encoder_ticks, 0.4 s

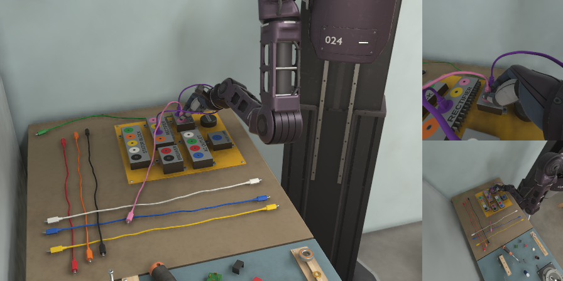R joints 29 -9 146 115 27 -41 7, -64 -430 41, 22 -61 -76, -92 -38 5, 0, tips 19 31 104, 14 48 105, 6 38 53, -9 36 47, -19 35 43. Torso joints 782. Base. Camera 1222 -39 829, -81 -20 -55, -23 97 -1
2373,1943,3714,3360,2356,1582,2132,0,19,31,104,14,48,105,6,38,53,-9,36,47,-19,35,43,782,0,0,2048

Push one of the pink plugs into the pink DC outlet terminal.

2490,2023,3727,3348,2090,1721,2338,0,17,65,85,20,16,86,6,38,53,-9,36,47,-19,35,43,782,0,0,2048
